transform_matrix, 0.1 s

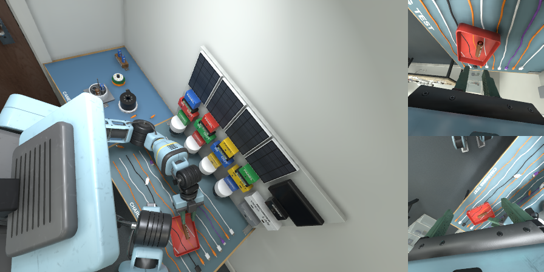R 430 -46 250, 0 0 -100, 0 100 0, 110. L 596 -4 113, 19 -62 -76, 96 29 1, 30. Base. Camera 385 -59 940, 29 45 -84, 95 -2 32
right matrix: -1.000 0.002 0.000 0.430 0.002 1.000 0.001 -0.046 0.000 0.001 -1.000 0.250; gripper: 0.110
left matrix: -0.214 0.958 0.192 0.596 0.727 0.288 -0.624 -0.004 -0.653 0.006 -0.758 0.113; gripper: 0.030
base: 0.000 0.000 0.000

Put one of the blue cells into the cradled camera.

left matrix: -0.145 0.986 0.082 0.576 0.877 0.167 -0.451 0.039 -0.458 0.007 -0.889 0.131
